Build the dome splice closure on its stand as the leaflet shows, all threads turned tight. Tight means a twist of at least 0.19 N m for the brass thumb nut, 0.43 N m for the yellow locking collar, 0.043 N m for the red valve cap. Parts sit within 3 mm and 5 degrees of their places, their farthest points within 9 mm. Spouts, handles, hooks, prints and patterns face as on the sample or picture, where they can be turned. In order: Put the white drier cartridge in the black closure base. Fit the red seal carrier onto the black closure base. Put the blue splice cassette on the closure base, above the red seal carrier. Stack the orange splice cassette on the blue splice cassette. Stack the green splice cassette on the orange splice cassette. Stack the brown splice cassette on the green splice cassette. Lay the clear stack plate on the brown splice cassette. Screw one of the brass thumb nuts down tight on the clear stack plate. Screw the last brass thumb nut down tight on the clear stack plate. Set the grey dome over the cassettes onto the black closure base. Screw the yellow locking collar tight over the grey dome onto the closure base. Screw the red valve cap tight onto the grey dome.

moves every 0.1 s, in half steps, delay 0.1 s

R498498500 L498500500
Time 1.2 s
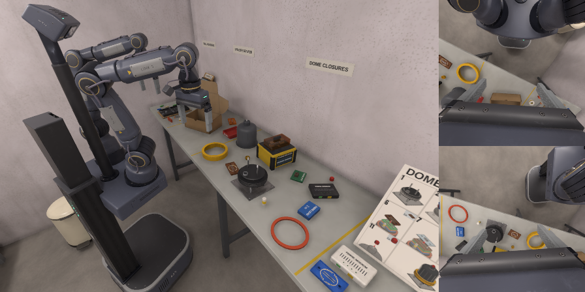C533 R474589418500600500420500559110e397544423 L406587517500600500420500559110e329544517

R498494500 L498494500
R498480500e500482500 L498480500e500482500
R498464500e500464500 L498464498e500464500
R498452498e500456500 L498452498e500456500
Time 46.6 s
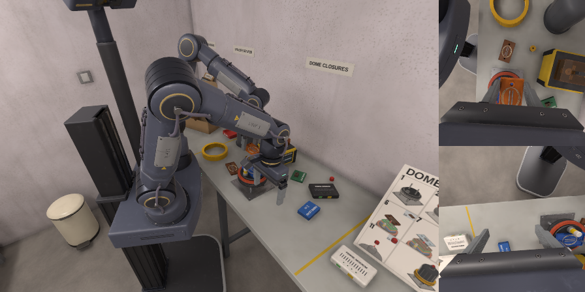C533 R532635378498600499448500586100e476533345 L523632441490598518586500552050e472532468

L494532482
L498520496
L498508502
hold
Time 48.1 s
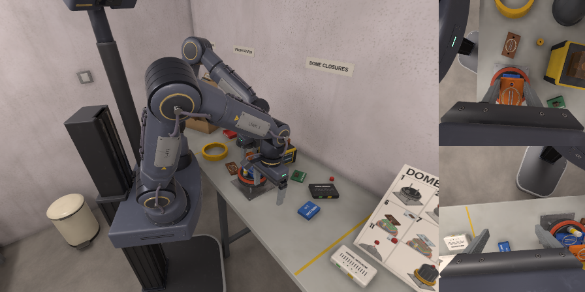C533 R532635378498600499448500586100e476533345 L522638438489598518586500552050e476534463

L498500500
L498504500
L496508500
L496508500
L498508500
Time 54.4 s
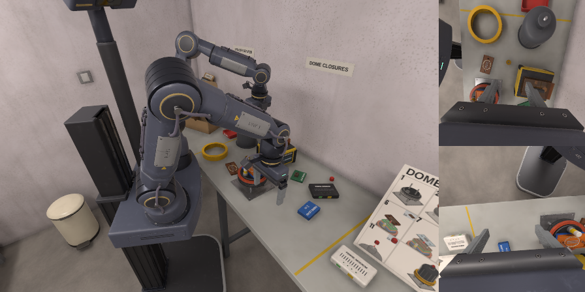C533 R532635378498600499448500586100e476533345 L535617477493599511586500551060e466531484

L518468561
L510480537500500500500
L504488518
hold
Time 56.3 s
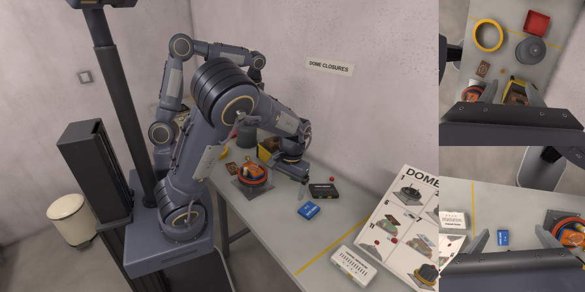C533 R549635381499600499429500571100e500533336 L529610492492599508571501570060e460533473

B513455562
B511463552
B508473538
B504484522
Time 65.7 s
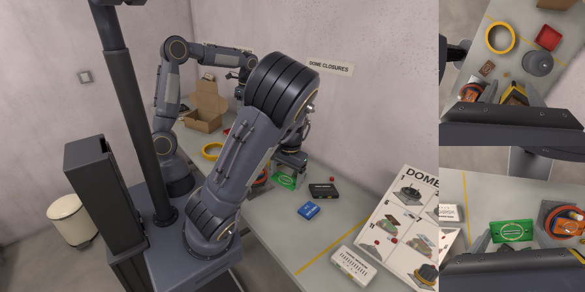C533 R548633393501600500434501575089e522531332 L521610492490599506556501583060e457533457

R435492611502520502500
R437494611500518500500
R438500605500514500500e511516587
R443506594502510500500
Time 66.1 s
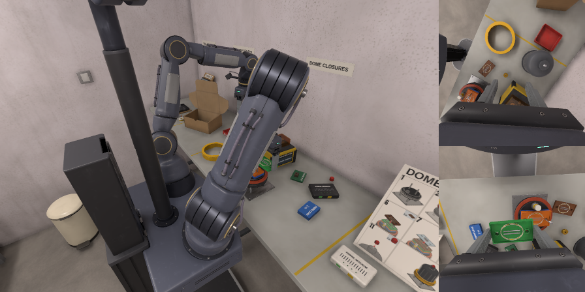C533 R534632418500600499446501584089e525533349 L521610492490599506556501583060e457532457

R456516569502506500500
R476524541
R489524515
R496520502
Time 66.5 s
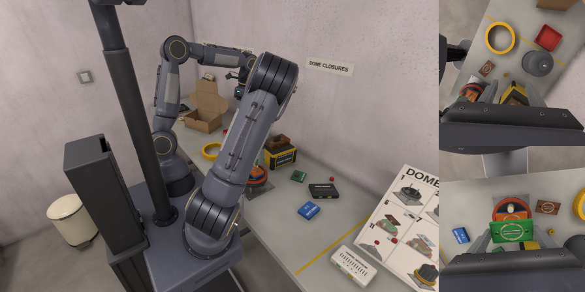C533 R526636431501600500449501586089e525536364 L521610492490599506556501583060e457532457

hold
R500502496
hold
hold
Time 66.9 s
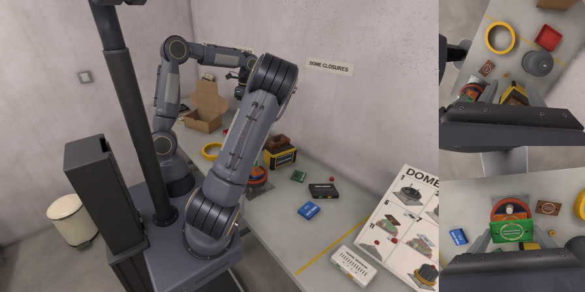C533 R526638431500600500449500586089e525537365 L521610492490599506556501583060e457532458

R500498498
hold
R500500496
R502500496
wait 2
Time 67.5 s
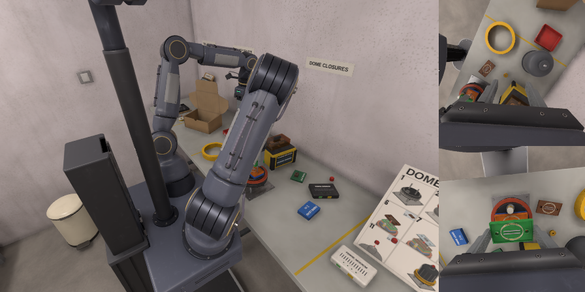C533 R526638431500600500449500586089e526537365 L521610492490599506556501583060e457532458

hold
R498498496
R495498494
R496500496
R496504498
R498506498500500502500
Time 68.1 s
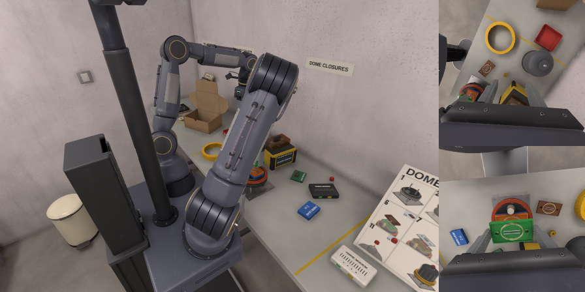C533 R526638431500600500449500586089e525537365 L521610492490599506556501583060e457532458

R500506498
R500506498
R500506498
R498504496
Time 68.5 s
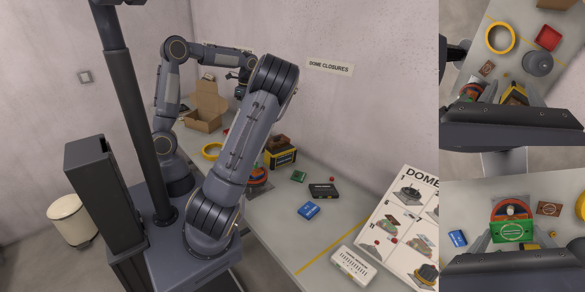C533 R526640431500600500449500586089e526537366 L521610492490599506556501583060e457532458

R498502496
hold
hold
R498498498
R500502498
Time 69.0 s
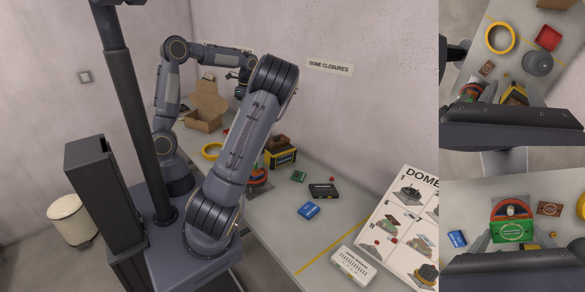C533 R526641431500600500449500586089e526537366 L521610492490599506556501583060e457532458

R500514498
R500526498
R500532498
R500536498
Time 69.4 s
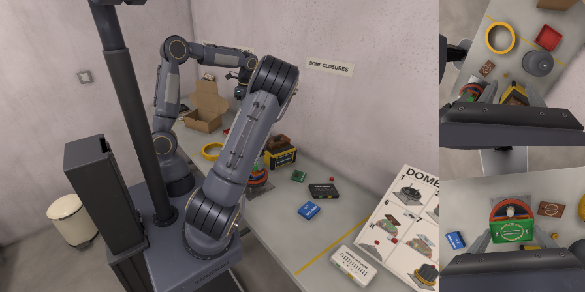C533 R526643431500600500449500586090e527538367 L521610492491599506556500583060e457532458

R500542498
R498526498
R498502498
hold
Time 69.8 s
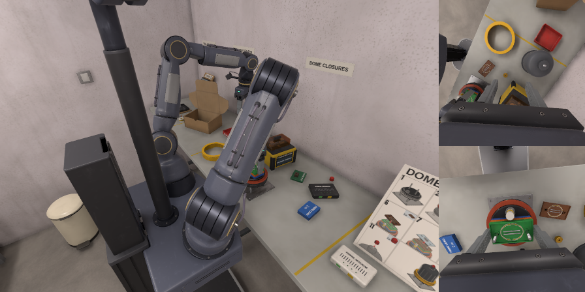C533 R526649431499600500449500586090e528540370 L521610492490599506556501583060e457533458

hold
hold
R500500498502500500511
hold
hold
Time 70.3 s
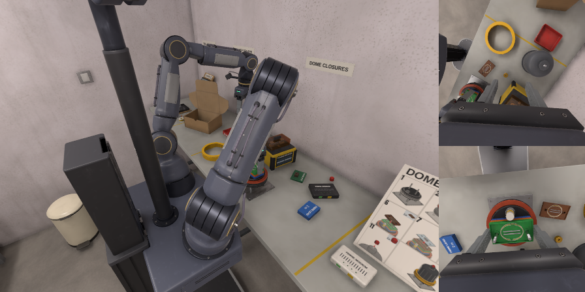C533 R526649431500600500449499586089e528540370 L521610492490599506556501583060e457532458

hold
hold
hold
R498494498 L498500496500500500540
R498478498 L495514488500496500540
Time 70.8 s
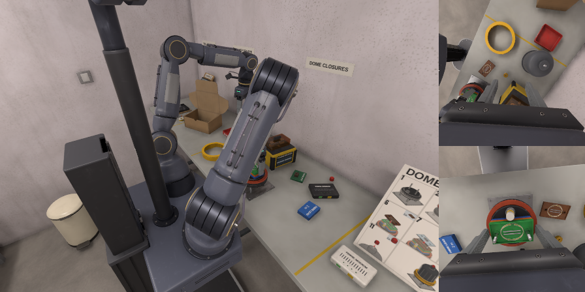C533 R526649431500600501449499586100e528540370 L521610492490599506556501583060e457532458

R498458498 L490532477500490498540
R499442492 L480558462500480498539
R504438480 L473576450498468496500
R511452451 L470590443497454494500
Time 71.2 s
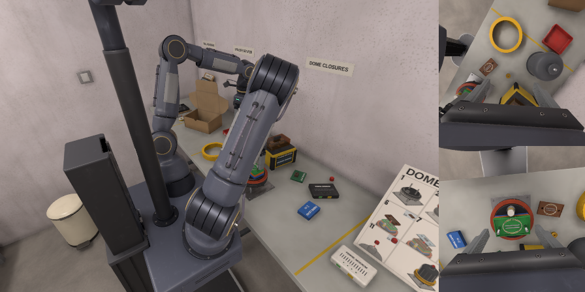C533 R526640430500600501449499586100e526537366 L518620486491599504547500588101e455532457

R518476418 L472594438499446492500
R526500393 L469598435499442492500
R531516382 L470596437499442492500
R537530382 L468596437499444494500
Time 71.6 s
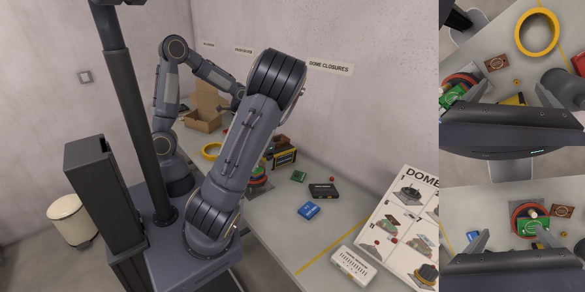C533 R531636412500600501449499586100e524532350 L511641473495600501508500600104e456531456

R541540387 L470592441499450494500
R540546396 L475590450501460494500
R535544404 L480582464502472496500
R525536427 L490560479500486498500
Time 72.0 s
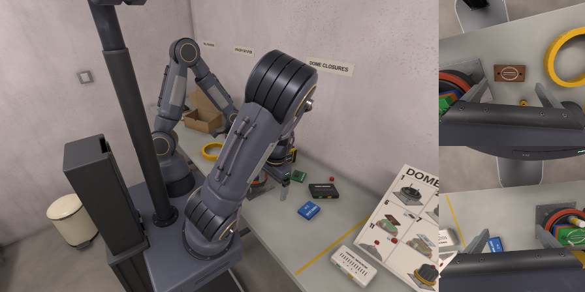C533 R539645388499600501449499586100e523531335 L506661462499600500474500597104e466534453

R515524452498500498500 L495540492
R504510480 L498518500
R499502494 L498506500
hold
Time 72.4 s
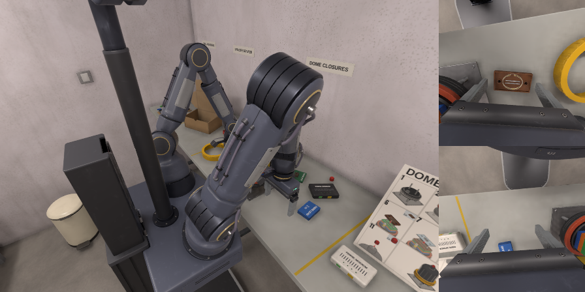C533 R542650379500600500449500586100e523531332 L505669460500600500470500596104e475538454

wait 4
R498500500
hold
hold
hold
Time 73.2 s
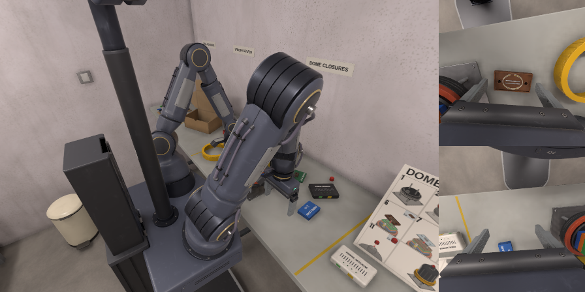C533 R542650379500600500449500586100e523531332 L505669460500600500471500596104e475538454

L498508502
L498520504500498498500
L500524502
L500520500
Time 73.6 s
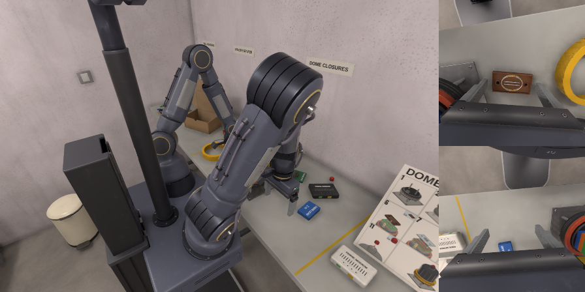C533 R542650379500600500449500586100e523531332 L505672461500600500470500595104e477539455

L498512500
hold
hold
L500498498500500500460
L500500498500500500460
